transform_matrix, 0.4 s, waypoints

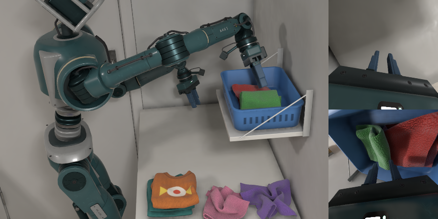R 604 -342 1183, 14 -54 -83, 20 84 -50, 32. L 542 179 867, 24 -28 -93, -75 -66 1, 24. Base. Camera -25 -1564 1845, 21 85 -48, 96 -27 -8
right matrix: -0.968 0.204 0.144 0.604 0.097 0.839 -0.535 -0.342 -0.230 -0.504 -0.832 1.183; gripper: 0.032
left matrix: 0.612 -0.755 0.235 0.542 -0.700 -0.656 -0.282 0.179 0.367 0.008 -0.930 0.867; gripper: 0.024
base: 0.000 0.000 0.000

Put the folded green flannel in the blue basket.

right matrix: -0.928 0.233 0.292 0.590 0.154 0.951 -0.268 -0.343 -0.340 -0.204 -0.918 1.273
left matrix: 0.612 -0.755 0.235 0.542 -0.700 -0.656 -0.282 0.179 0.367 0.008 -0.930 0.868
